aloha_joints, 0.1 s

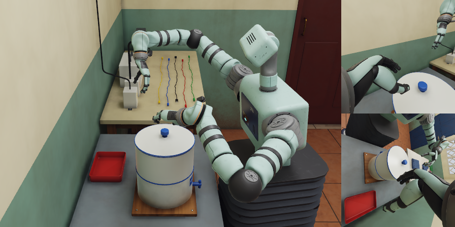R joints 115 82 -95 85 -69 93 55, 515 -288 428, 37 -3 -93, -39 90 -19, 69, tips 13 -2 105, 18 79 105, 4 80 105. L joints 71 65 -40 131 83 -63 100, 440 36 420, -1 -67 -74, -95 25 -21, 45, tips 13 -12 104, 18 -69 106, 4 -71 105. Torso joints 243. Base. Camera 615 1195 1081, -14 -87 -47, -99 16 0
[1.241, 1.129, -0.697, 2.286, 1.443, -1.103, 1.751, 0.56, 0.013, -0.012, 0.104, 0.018, -0.069, 0.106, 0.004, -0.071, 0.105, 2.007, 1.430, -1.658, 1.491, -1.201, 1.628, 0.952, 0.86, 0.013, -0.002, 0.105, 0.018, 0.079, 0.105, 0.004, 0.080, 0.105, 0.243, 0.000, 0.000, 0.000]

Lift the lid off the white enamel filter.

[1.399, 0.981, -0.847, 2.169, 1.533, -1.250, 1.765, 0.63, 0.013, -0.007, 0.105, 0.018, -0.071, 0.106, 0.004, -0.072, 0.105, 2.008, 1.431, -1.658, 1.493, -1.201, 1.628, 0.953, 0.85, 0.013, -0.002, 0.104, 0.018, 0.079, 0.105, 0.003, 0.080, 0.105, 0.243, 0.000, 0.000, 0.000]
